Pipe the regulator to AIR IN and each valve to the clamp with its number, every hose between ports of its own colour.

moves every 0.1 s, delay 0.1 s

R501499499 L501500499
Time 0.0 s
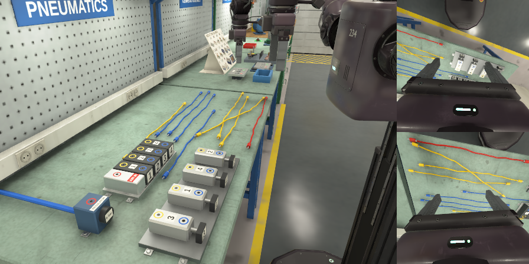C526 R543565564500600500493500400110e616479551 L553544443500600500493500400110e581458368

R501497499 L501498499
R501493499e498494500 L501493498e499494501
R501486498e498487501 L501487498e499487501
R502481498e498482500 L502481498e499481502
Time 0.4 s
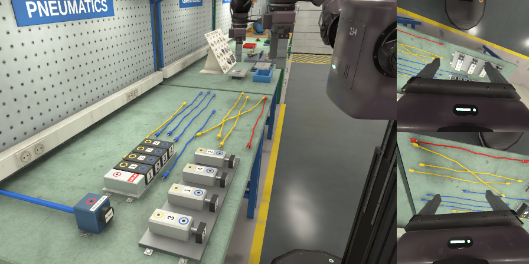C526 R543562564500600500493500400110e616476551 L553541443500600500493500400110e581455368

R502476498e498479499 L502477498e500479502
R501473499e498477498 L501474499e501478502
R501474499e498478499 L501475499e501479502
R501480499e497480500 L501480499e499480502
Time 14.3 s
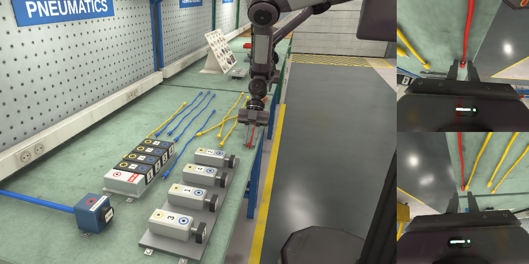C526 R584609594515581557403500526021e626506577 L546626480482581444595500469022e551508480

L501501500
hold
L502501499500501500479
hold
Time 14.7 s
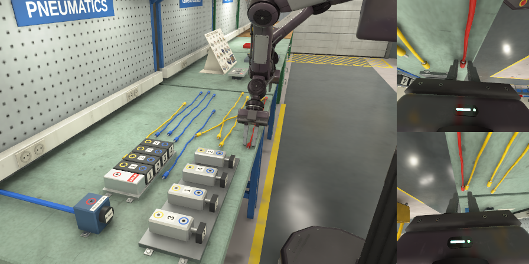C526 R584609594515581557403500526021e626506577 L546626480483581444595500470022e551508480

L501501499501500500500
hold
hold
L503501499
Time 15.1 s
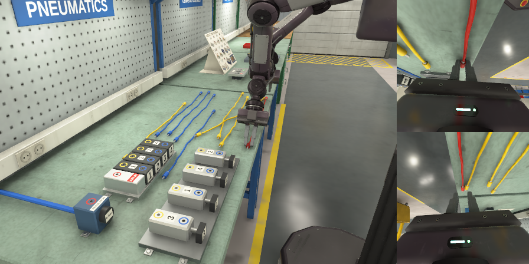C526 R584609594515581557403500526021e626506577 L546626481482581444595500470012e551508480

hold
hold
L501497496
L500493491
L495493480e488497482
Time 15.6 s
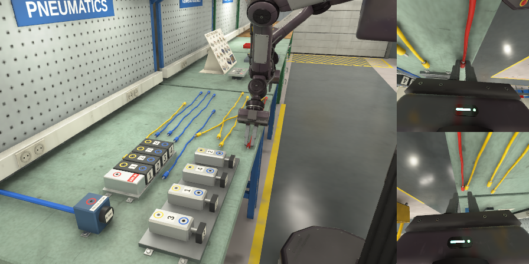C526 R584609595515581557403500526021e626506577 L546625479482581444595500470012e550507478

L491494470e485500474
L490497466e485502468
L490498468e488502471
L493499475
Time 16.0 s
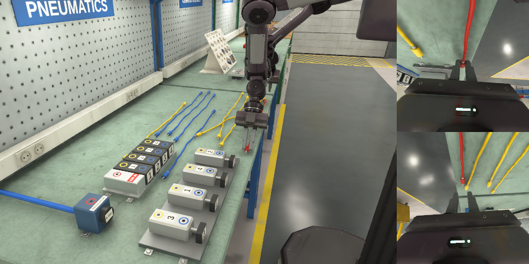C526 R584609594515581557403500526021e626506577 L542624465483581444595500470012e543506465

L496499485
L499499493
hold
hold
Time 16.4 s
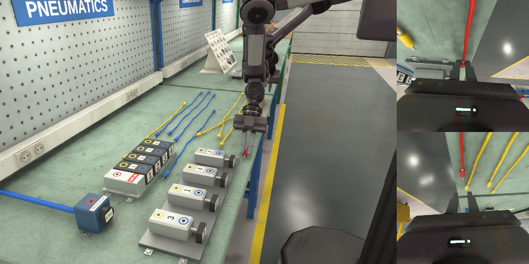C526 R584609594515581557403500526021e626506577 L540624461483581444595500470012e542506461

hold
L501499500
hold
hold
L501498501
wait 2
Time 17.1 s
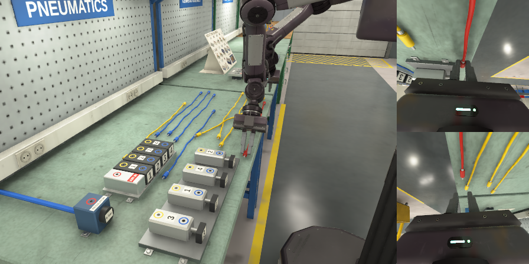C526 R584609594515581557403500526021e626506577 L540624462483581444595500470012e542505461

hold
R501507499500502500500
R500516499500504500500
R500524499500504500500
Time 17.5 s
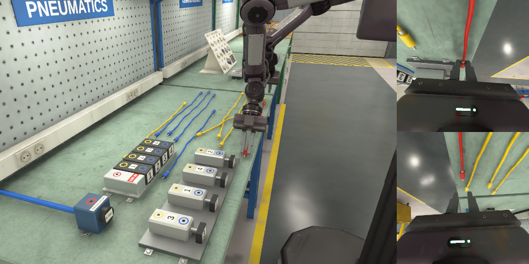C526 R584612594517581556404500529021e625509574 L540623462482581444595500470012e542506461

R500528499
R501526499500501500500
R501520500
R501514500
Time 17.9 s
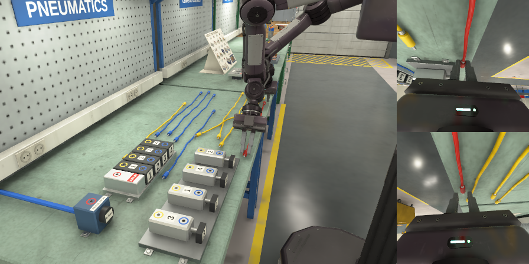C526 R583624594519581556405500531021e623517566 L540624462483581444595500470012e542506461

R502511500
hold
R502501500
R502502500500500500479
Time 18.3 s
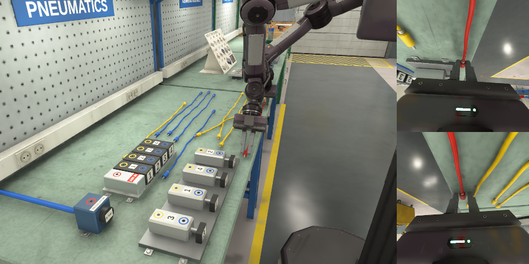C526 R583626594519581556405500531021e623519564 L540623461483581444595500470012e542506462

hold
hold
hold
hold
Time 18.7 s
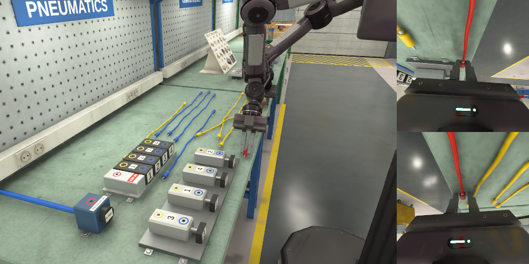C526 R583626594519580556405500531014e623519564 L540624461483581444595500470012e542506462

hold
hold
hold
hold
hold
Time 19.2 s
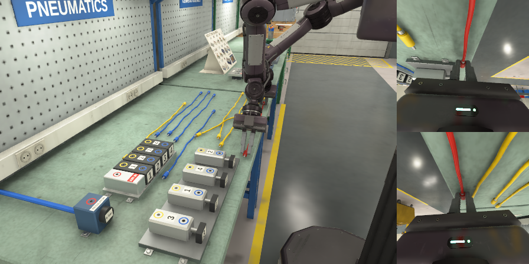C526 R583626594519580557405500531012e623519564 L540624461483581444595500470012e542506462

R503493498497500501500 L502490503502500499500
R502482495493500503500 L504480509506500498500
R500467492488500505500 L508468521514499495500
R499458486482500507500 L513461533521499493500e487467456
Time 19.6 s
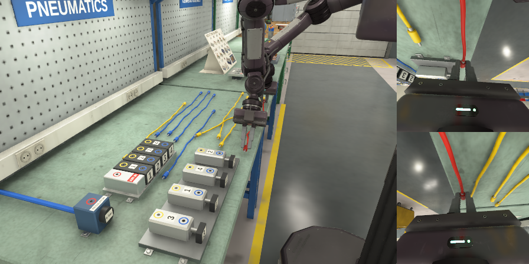C526 R582619592515586548405499531012e626511575 L542616466486587454595499470012e538497454

R498458482477500510500 L517462548526499491500e492476454
R498464480475501512500 L518468559528499490500e497485463
R498472481475502512500 L518475567528499490500
R497479482476503513500 L518481570527499490500
